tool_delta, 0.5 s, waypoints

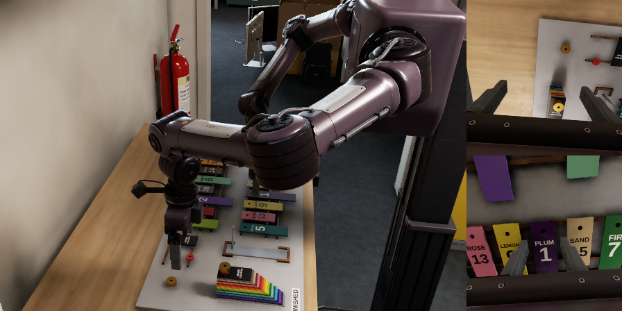R 97 843 1253, 0 100 0, 12 0 99, 48. L -93 698 802, 0 100 0, 12 0 99, 110. Base. Camera 1632, 1 50 86, 100 -3 0

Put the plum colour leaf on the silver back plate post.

R500500518500500500500 L500500500 B500500500
